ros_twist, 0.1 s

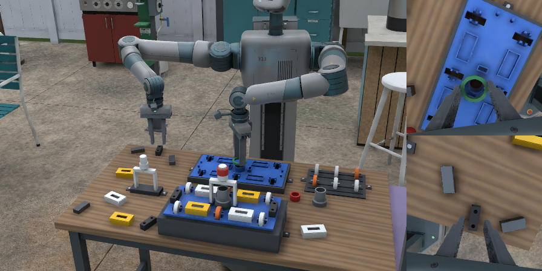R 318 -505 57, 0 0 -100, -1 -100 0, 40. L 503 -143 78, 0 0 -100, -94 -35 0, 55. Base. Camera 2179 -74 994, -89 -11 -44, -11 99 -4

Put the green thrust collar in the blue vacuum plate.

right_twist: {linear: {x: 0.000, y: 0.000, z: 0.000}, angular: {x: 0.00, y: 0.00, z: 0.00}}
right_gripper: {position: 0.040}
left_twist: {linear: {x: -0.003, y: 0.000, z: -0.004}, angular: {x: -0.03, y: -0.01, z: -0.03}}
left_gripper: {position: 0.045}
cmd_vel: {linear: {x: 0.000, y: 0.000}, angular: {z: 0.00}}
